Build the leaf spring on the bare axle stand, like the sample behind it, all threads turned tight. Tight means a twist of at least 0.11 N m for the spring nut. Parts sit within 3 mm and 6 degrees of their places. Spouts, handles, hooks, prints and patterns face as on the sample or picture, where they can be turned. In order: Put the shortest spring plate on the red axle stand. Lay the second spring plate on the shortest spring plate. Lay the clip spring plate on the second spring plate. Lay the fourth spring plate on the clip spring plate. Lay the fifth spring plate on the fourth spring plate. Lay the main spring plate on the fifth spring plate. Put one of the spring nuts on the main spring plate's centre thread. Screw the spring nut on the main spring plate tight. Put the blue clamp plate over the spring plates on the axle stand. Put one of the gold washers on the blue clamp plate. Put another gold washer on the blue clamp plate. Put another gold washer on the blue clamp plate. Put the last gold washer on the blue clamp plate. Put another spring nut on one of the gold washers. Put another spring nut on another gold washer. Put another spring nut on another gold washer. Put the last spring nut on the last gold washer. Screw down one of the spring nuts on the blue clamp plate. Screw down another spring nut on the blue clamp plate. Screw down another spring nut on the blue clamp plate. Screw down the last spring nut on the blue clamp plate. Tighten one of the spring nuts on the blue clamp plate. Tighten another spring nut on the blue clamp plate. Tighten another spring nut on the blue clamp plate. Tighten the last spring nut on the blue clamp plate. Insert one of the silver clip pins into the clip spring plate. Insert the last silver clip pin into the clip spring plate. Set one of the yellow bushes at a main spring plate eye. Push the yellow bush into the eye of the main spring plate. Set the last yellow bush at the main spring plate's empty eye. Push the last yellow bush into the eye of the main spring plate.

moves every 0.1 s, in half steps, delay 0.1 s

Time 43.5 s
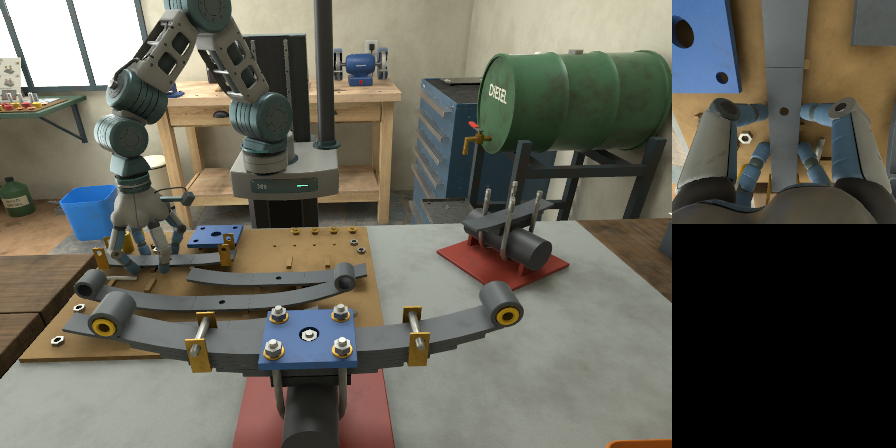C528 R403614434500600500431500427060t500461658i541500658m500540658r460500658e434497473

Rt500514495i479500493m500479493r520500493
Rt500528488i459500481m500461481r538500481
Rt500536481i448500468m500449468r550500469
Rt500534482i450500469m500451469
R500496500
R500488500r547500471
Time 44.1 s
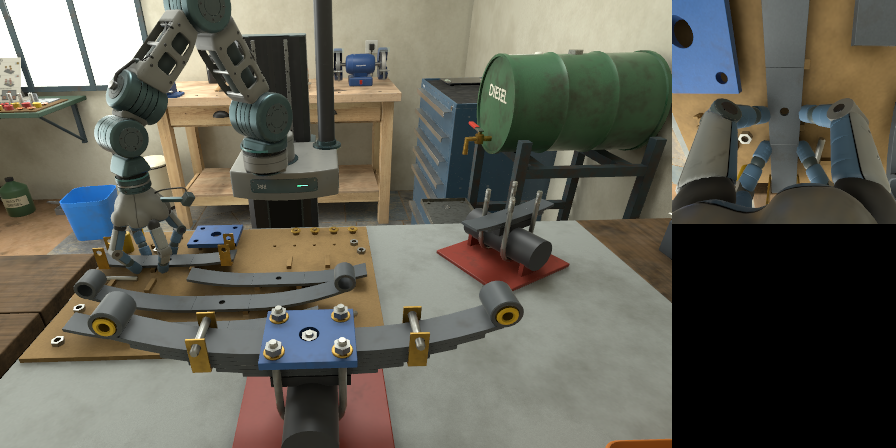C528 R403614434500600500431500427053t500465656i537500657m500537657r464500657e434497473

R500478500
R500468500
R500466500
R500472500
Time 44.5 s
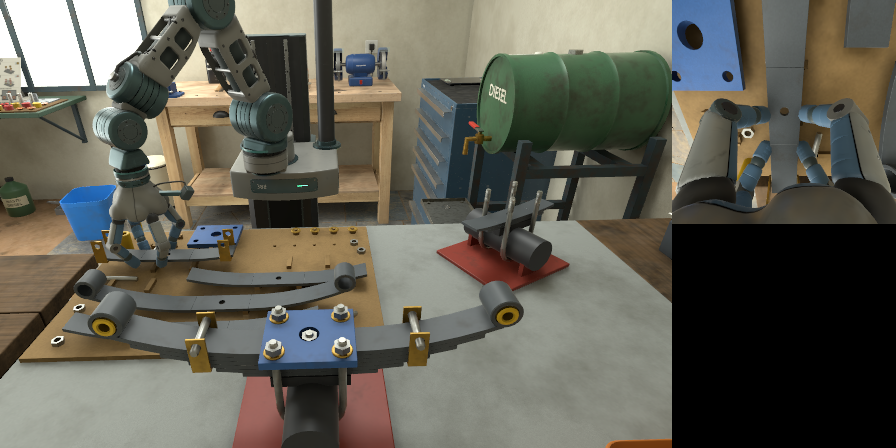C528 R402610434499600500431500427053t500465656i537500657m500537657r464500656e436496475

hold
hold
hold
R501488502
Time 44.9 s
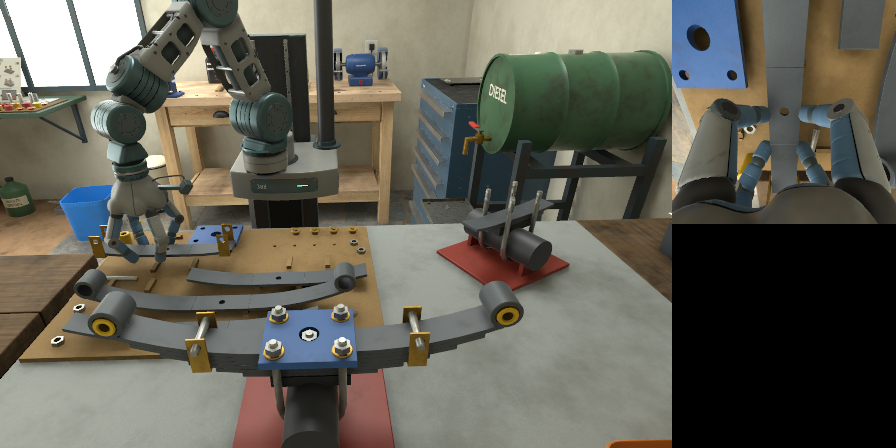C528 R403608434499600500431500427053t500465656i537500657m500537657r464500656e437495476

R508478502
R529468505501498497500
R555462508501496497500
R581462512499494498500
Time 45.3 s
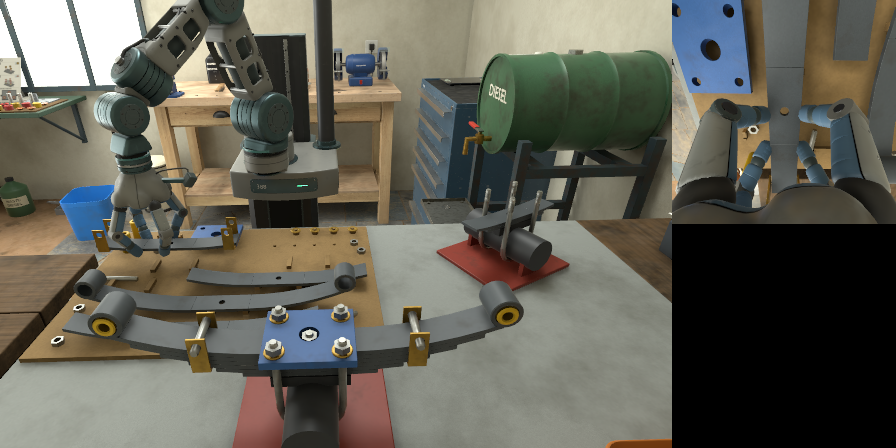C528 R407603434500600500432500427053t500465656i537500657m500537657r464500656e440493478

R601466516499492498500
R608470516502490499500
R608472516502490499500e573492543
R608474516501492497500
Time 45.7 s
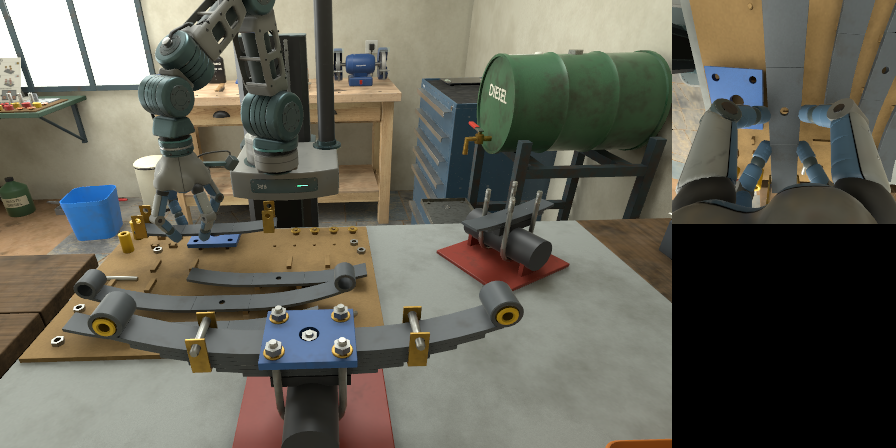C528 R428597437499600500437500422053t500465656i537500657m500537657r464500656e455490488

R609474518501492497500
R608472516501492497500
R607472514501492497500
R610472515501490497500
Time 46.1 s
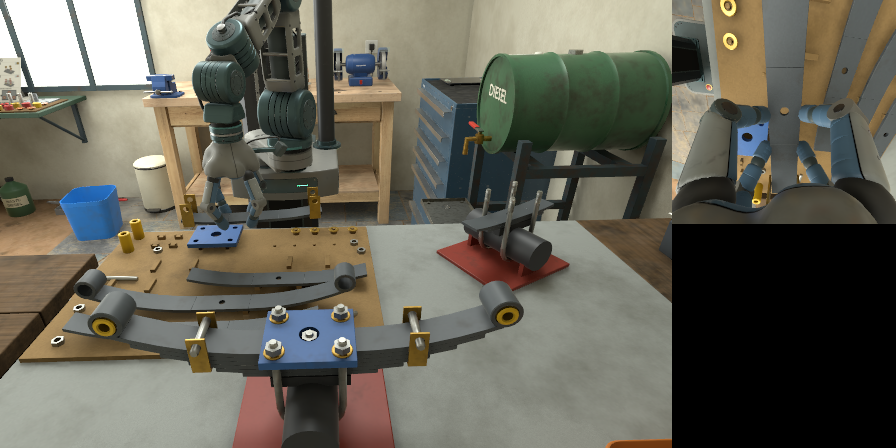C528 R451592440500600500441500419053t500465656i537500657m500537657r464500656e468489498

R609472513501490497500t500532484i451500469m501452470
R607472512501490497500
R608474509501492497500m501452470
R609474506501492497500m501452470
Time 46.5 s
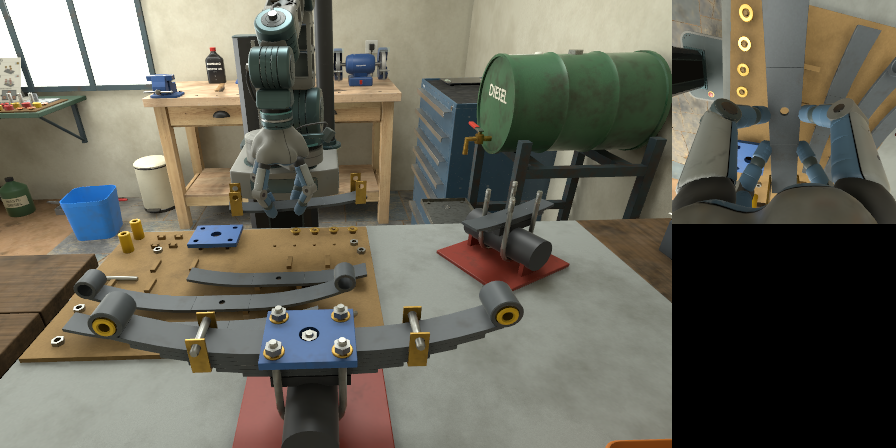C528 R475587443500600500447500415053t500465656i537500657m500537657r464500656e476489507

R608474502501490497500m501452470
R609472499501490497500m501452470
R609474496501492497500m501452470
R610474493501492497500m501452469
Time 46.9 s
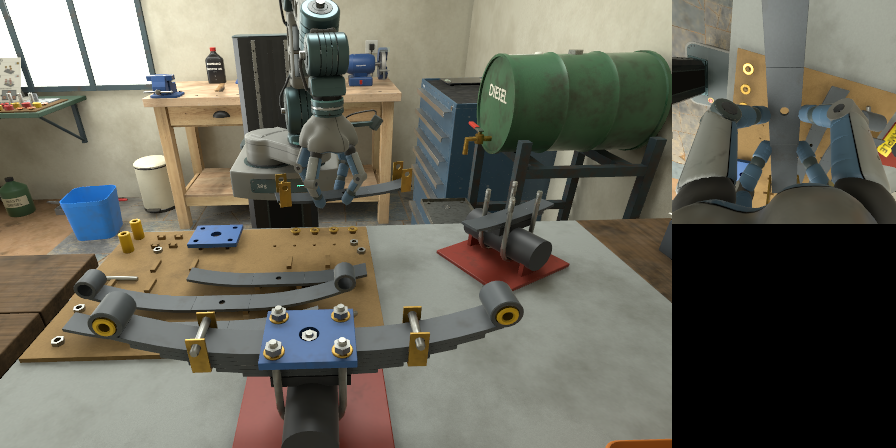C528 R499582443500600500453500412053t500465656i537500657m500537657r464500656e482489508

R608474490501490497500m501452469
R607474488501490497500m501452469
R608474487500492496500m501452469
R608474487500492496500m502452469
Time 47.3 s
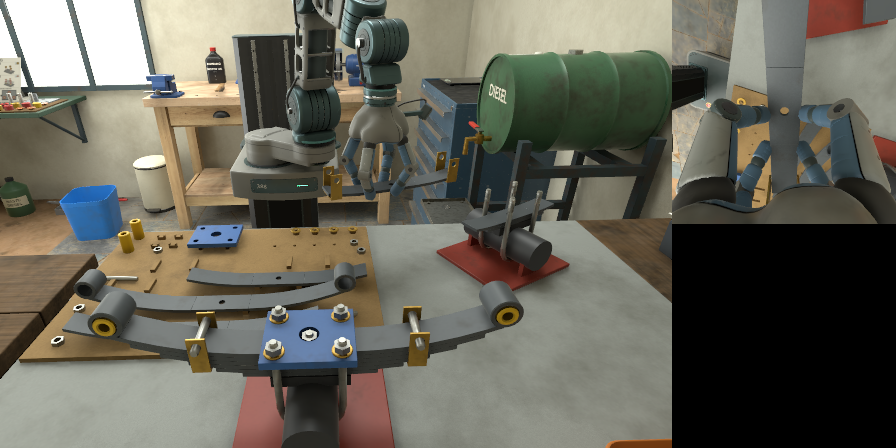C528 R525576440500600501459501409053t500465656i537500657m500537657r464500656e492491501

R608474487499490498500m502452469
R607476486499490498500m502452469
R608476487500492496500i451500468m502452469
R607474486500492496500m502452469
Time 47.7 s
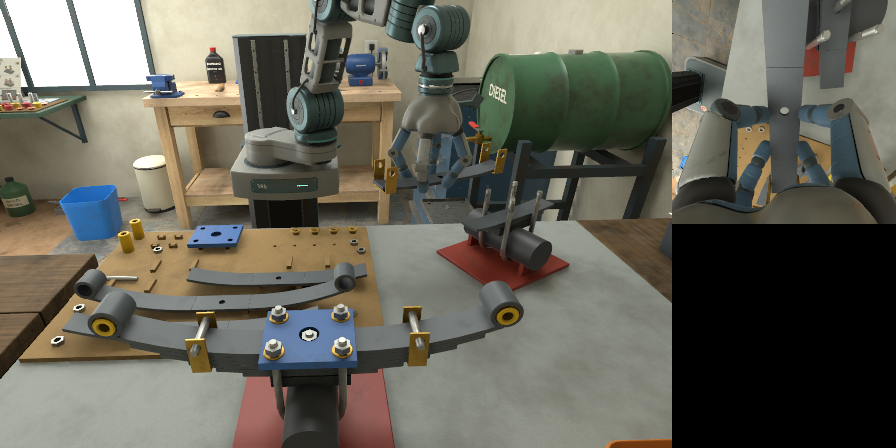C528 R546572438500600501464501407053t500465656i537500657m500537657r464500656e501494495

R603474486501490497500m502452469
R583482489m502452469
R560488490498496497500m502452469
R548490490498496497500m502452469
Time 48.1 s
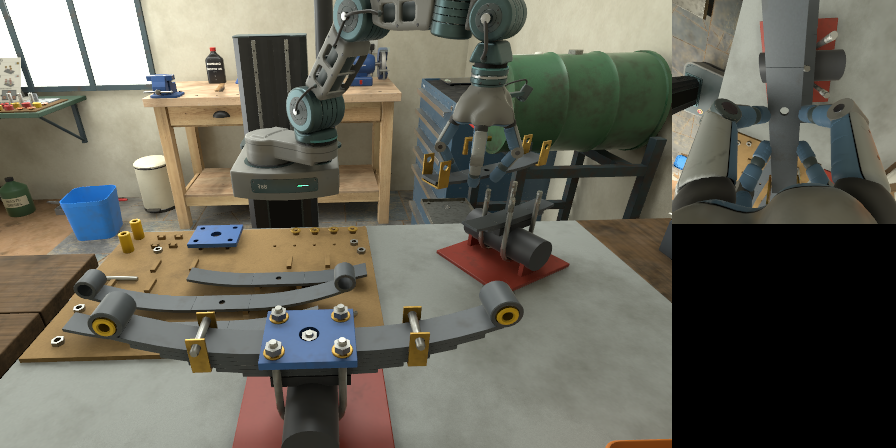C528 R566569436500600502469502405053t500465656i537500657m500537657r464500656e513503486

R547494491498496497500m502452469e518536458
R545514492500496496500m502452469e511542455
R539534494501496497500m502452469e514540467
R526536500m502452469e511522488
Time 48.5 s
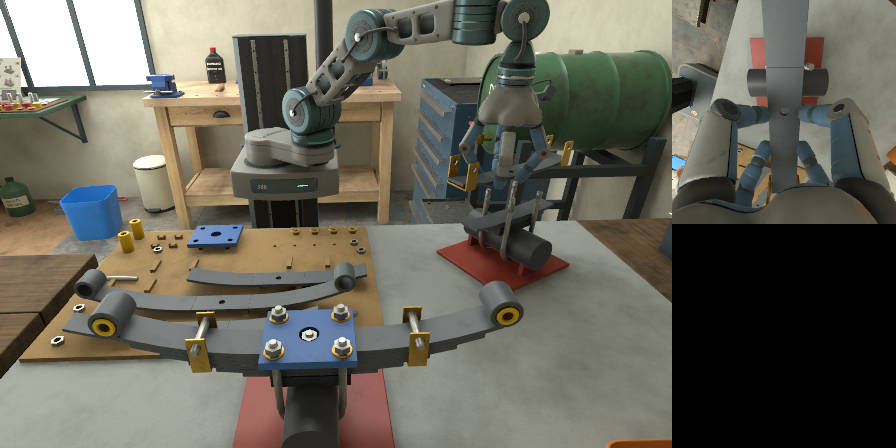C528 R576570433500600500472500404053t500465656i537500657m500537657r464500656e520512478

R511526502m502452469e500498504
R498510501m502452469
R493500500m502452469
Rm502452469
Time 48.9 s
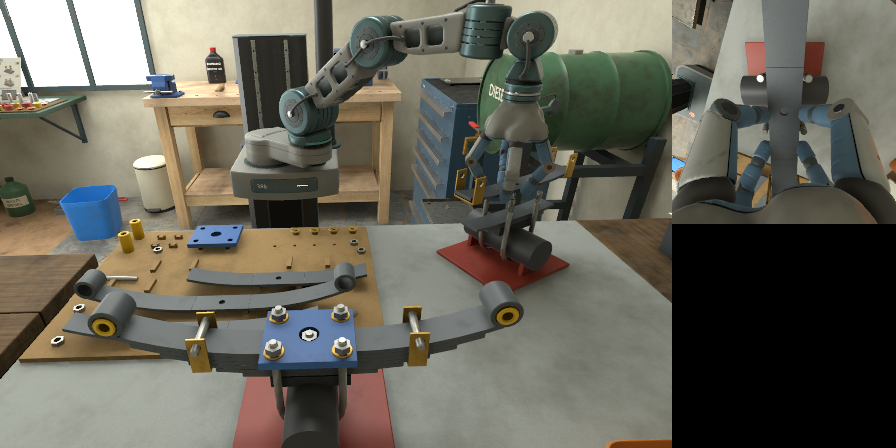C528 R579576433501600501473501404053t500465656i537500657m500537657r464500656e522515477

Rm502452469
Rm502452469
Rm502452469
Rm502452469
Rm502452469
Rm502452469
Rm502452469
Rm502452469
R495498503501500497500m502452469
Rm502452469
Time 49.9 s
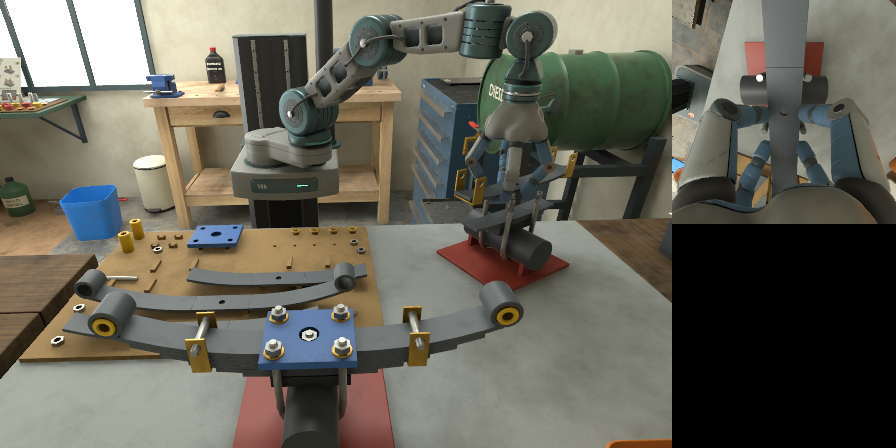C528 R579576433501600501473501404053t500465656i537500657m500537657r464500656e522514477

Rm503452469
Rm503452469
Rt500532485m503452469
R498500504m503452469
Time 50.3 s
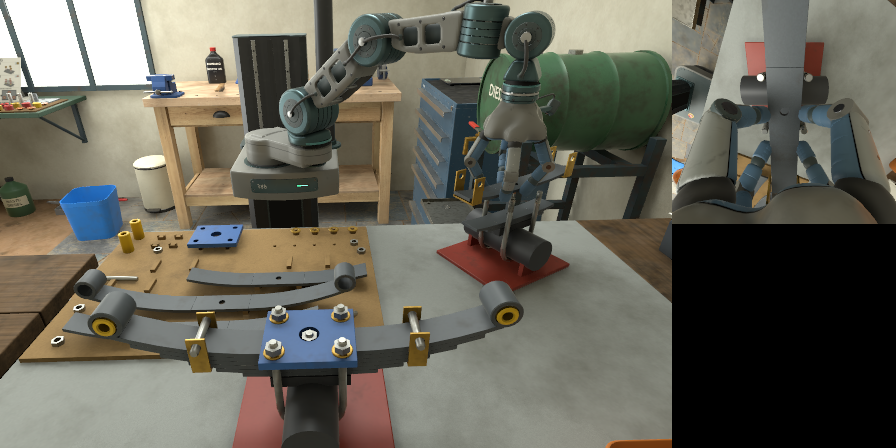C528 R579576434501600501473501404053t500465656i537500657m500537657r464500656e521514477

R498510504m503452469
R498518501m503452469
R497520499m503452469
R497520499m503452469
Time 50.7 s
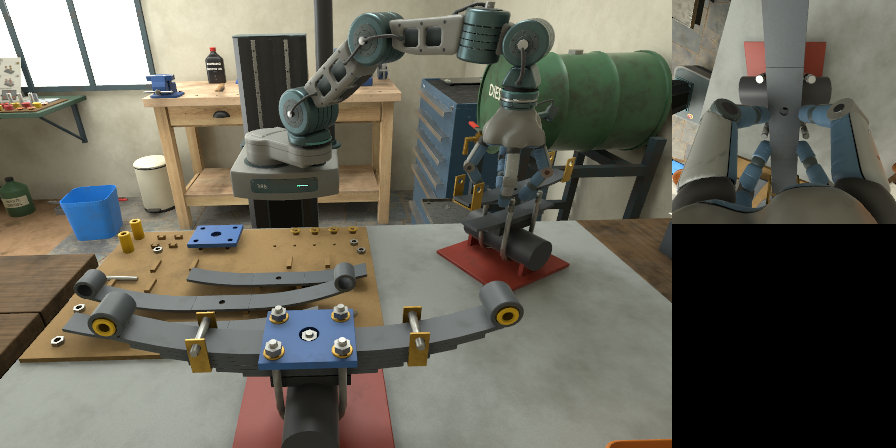C528 R579579434501600501473501404053t500464656i537500657m500537657r464500656e521513478

R497520502m503452470
R499522503m503452470
R498530501m503452470
R498534501m503452470
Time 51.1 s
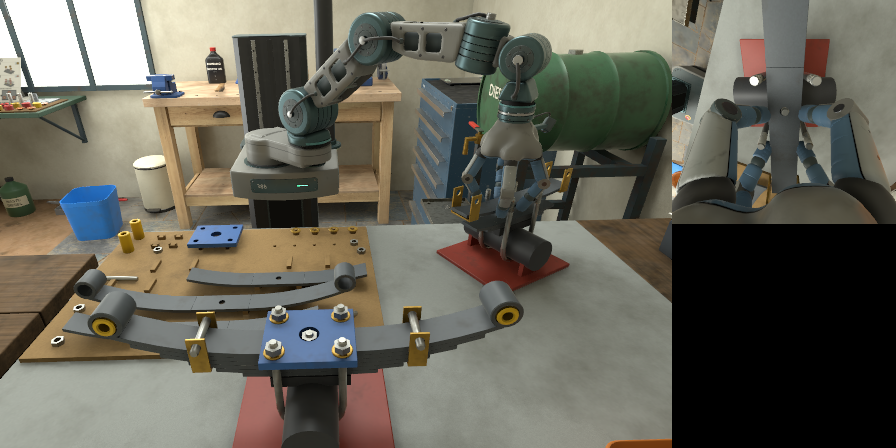C528 R579585434502600501473501404053t500464656i537500657m500537657r464500656e521513478

R498528501m503452469
R498518501m503452469
Rm503452469
Rm503452470
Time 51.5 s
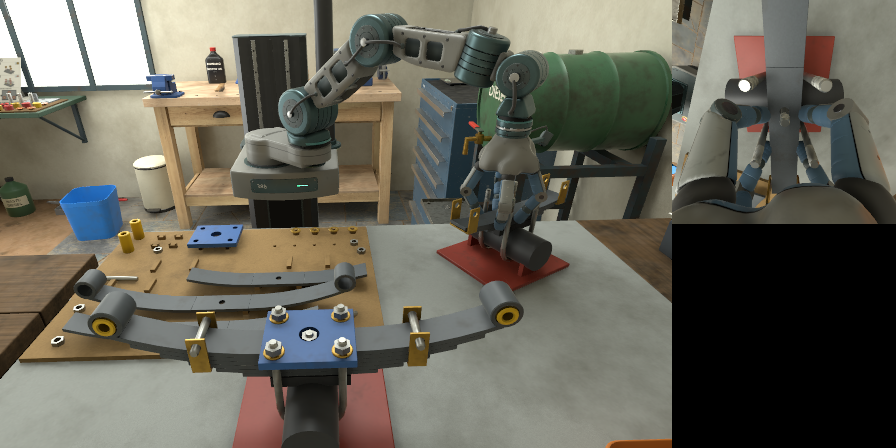C528 R579590434502600501473501404053t500464656i537500657m500537657r464500656e522514478

Ri451500468m503452470
Rm503452470r546500472
R498504501500500500500t500521491i465500482m502466483r533500484
Rt500505498i491500497m501491497r508500497
Rt500498500i502500500m500502500r498500500
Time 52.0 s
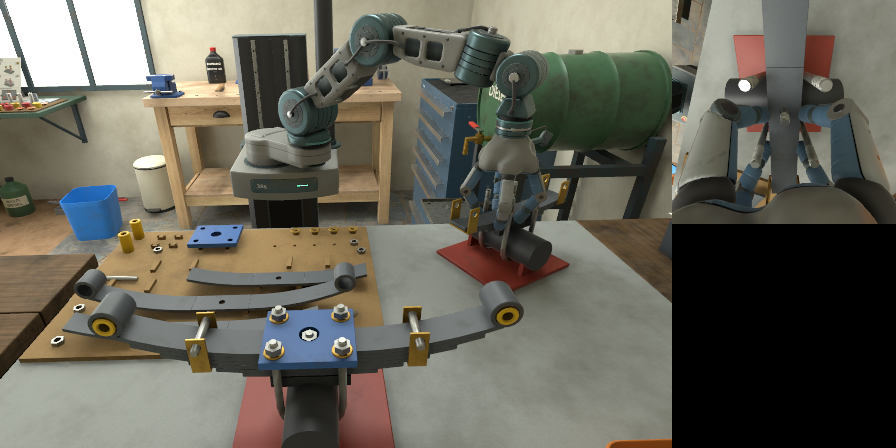C528 R579590434501600500473500404053t500464656i537500657m500537657r464500656e522514478

R498504501t500497500i503500500m500503500r497500500
Rt500494500i506500500m500506500r494500500
Rt500492500i507500500m500507500r492500500
R498502501t500492501i507500500m500507501r492500501
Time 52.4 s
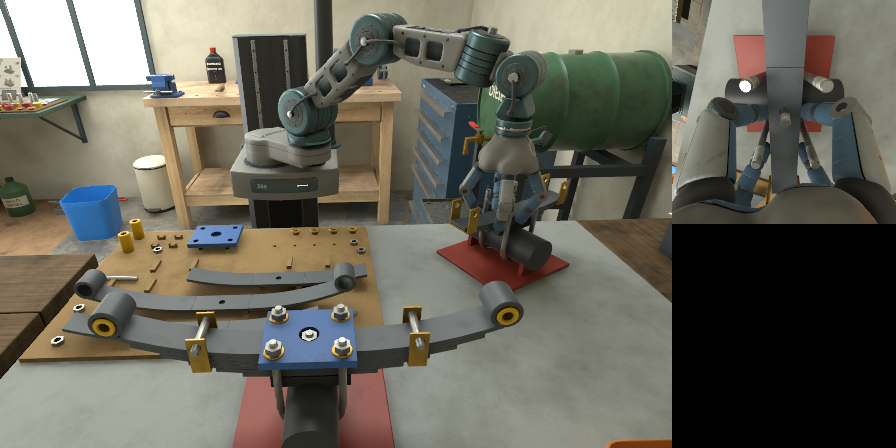C528 R579591434501600500473500404062t500460657i542500657m500541657r460500657e522514478

Rt500496501r496500501
Ri501500501m500501501
Ri499500500m500499500
R500494500
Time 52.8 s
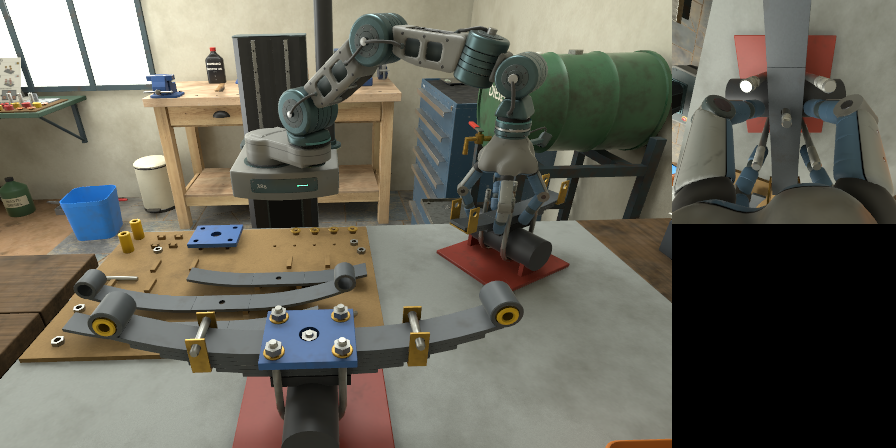C528 R578591434501600500473501404075t500453658i548500658m500547658r453500658e522514478

R500478500
R500456500
R500438500
R500432500
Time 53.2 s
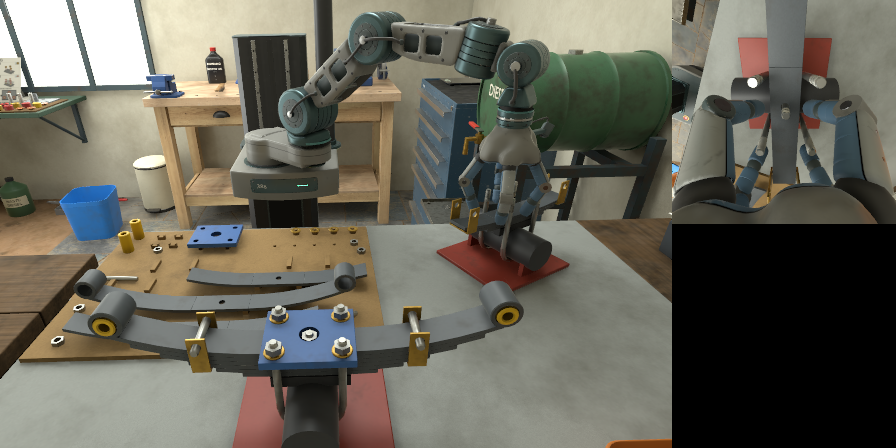C528 R579585434502600500473501404074t500453658i546500657m500546658r454500658e521513478

R500442500
R498460501
hold
R499496498
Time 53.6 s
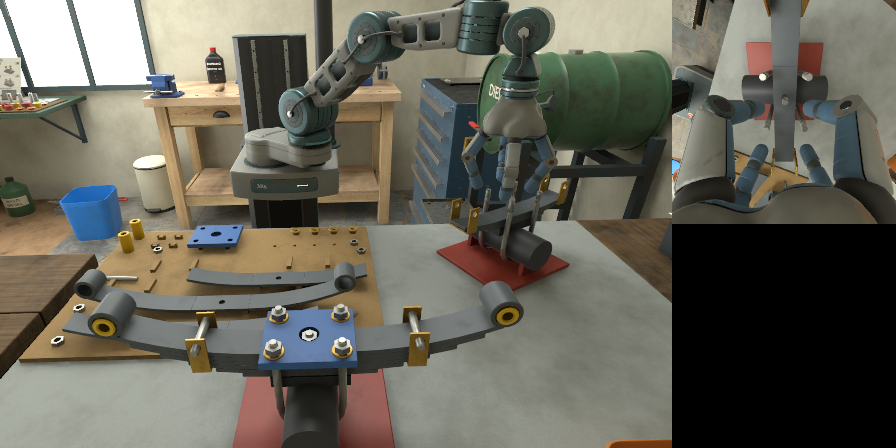C528 R579574434502600500473501404073t500453658i546500657m500546658r454500658e521513478

hold
hold
hold
Re508508502
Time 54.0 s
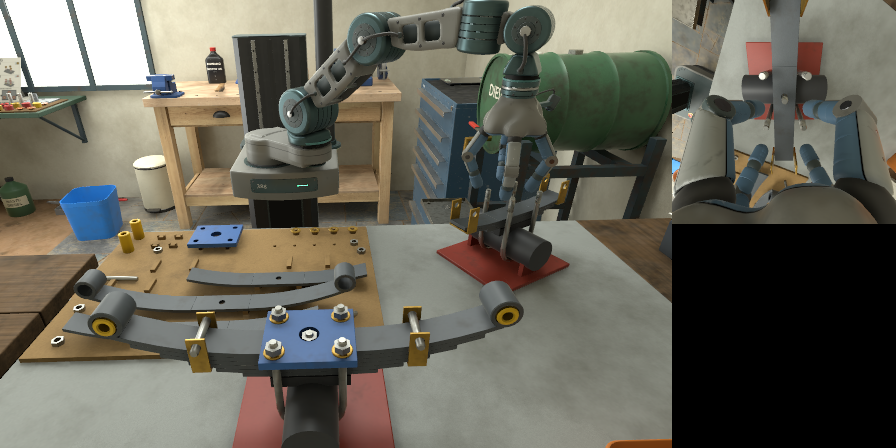C528 R578574434502600500473501404073t500453658i546500657m500546658r454500658e521513478

hold
Re506512494
Re498510482
Re489502479
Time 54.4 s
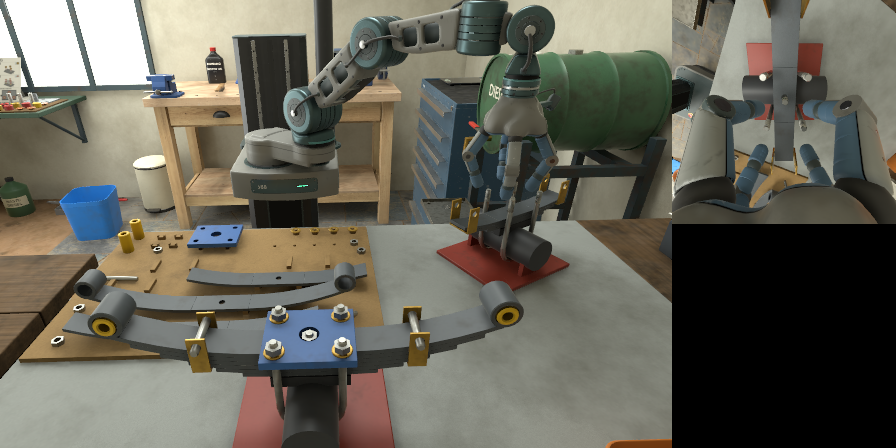C528 R579573434502600500473501404073t500453658i546500657m500546658r454500658e522515478

R498502501e487492487
Re489488498
Re500488512
Re512494518
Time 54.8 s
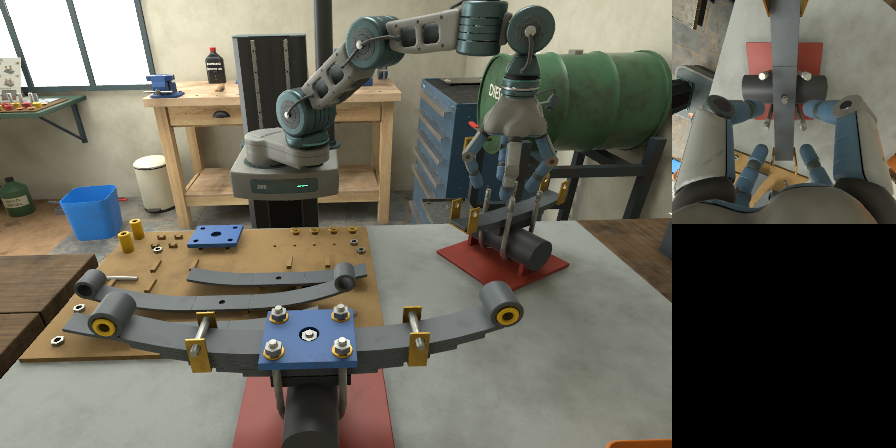C528 R578574433501600501473501404073t500453658i546500657m500546658r454500658e520515475

Re515500516
Re514512503
Re501510487
Re490506478
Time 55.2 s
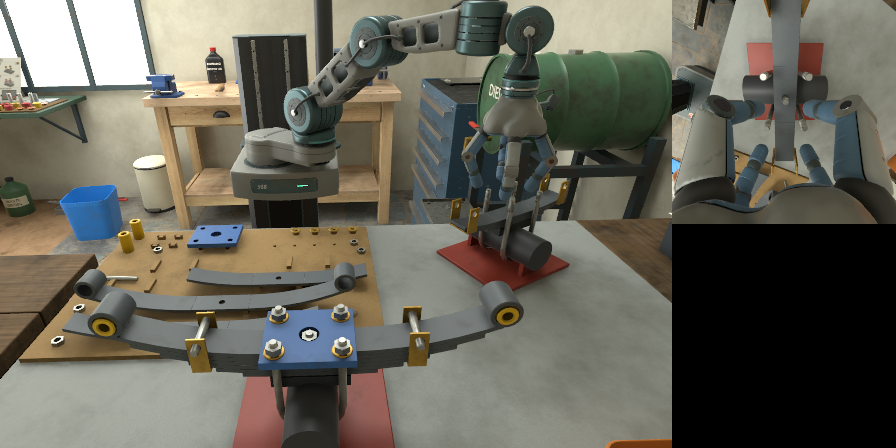C528 R579574434502600500473501404073t500454658i546500657m500546657r454500658e522515478

hold
Re488490496
Re500486514
Re511490521
